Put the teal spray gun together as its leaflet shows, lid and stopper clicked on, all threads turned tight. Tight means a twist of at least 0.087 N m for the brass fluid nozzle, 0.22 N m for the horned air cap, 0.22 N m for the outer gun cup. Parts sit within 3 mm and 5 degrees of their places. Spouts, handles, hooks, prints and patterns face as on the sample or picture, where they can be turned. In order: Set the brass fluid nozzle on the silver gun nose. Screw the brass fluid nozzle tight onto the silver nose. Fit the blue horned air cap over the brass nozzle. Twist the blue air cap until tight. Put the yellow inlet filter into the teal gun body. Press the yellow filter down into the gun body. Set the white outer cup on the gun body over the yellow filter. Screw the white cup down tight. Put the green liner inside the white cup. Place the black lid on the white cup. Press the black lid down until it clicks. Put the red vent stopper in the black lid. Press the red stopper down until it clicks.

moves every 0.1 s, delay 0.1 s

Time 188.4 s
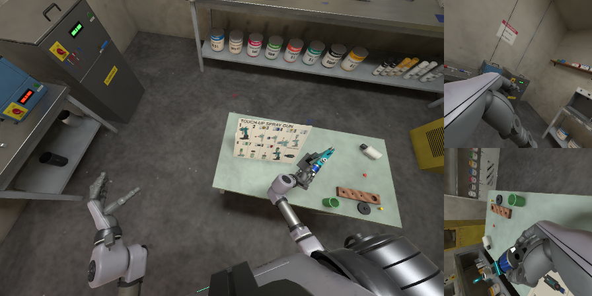C568 R617692293573501568540580455025t515518624i523571626m505545563r488543556l472540551e583647202 L414627269525536590591522466096t515512623i526395624m505394625r484394622l460398603e437632139 E482569

hold
R501500501
R502500502
R503500503
R504500503
R503500503
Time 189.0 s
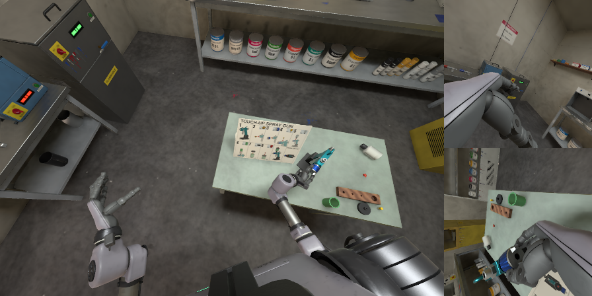C568 R618692294573501568540580455025t515518624i523571626m505545563r488543556l472540551e584647203 L414627269525536590591522466096t515512623i526395624m505394625r484394622l460398603e437632139 E482569

R502500502
hold
hold
R502500502508500507500t502522495i498480494
